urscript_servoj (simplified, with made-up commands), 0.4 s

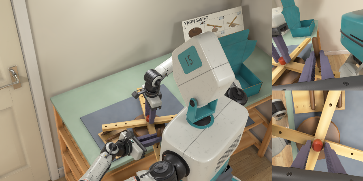R joints 106 37 -107 118 -82 78 -162, 382 -130 843, 0 0 -100, 87 -50 0, 39. L joints 73 58 -97 130 -41 31 -78, 256 -18 899, -25 -91 -33, -97 26 0, 13. Torso joints 274. Base. Camera -338 911 2284, 43 -56 -71, -77 -63 3
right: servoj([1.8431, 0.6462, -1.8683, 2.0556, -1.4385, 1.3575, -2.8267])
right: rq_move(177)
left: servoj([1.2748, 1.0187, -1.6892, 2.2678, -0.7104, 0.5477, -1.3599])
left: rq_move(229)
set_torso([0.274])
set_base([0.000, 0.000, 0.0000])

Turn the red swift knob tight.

right: servoj([1.8436, 0.6452, -1.8688, 2.0556, -1.4382, 1.3572, -2.8074])
right: rq_move(255)
left: rq_move(255)
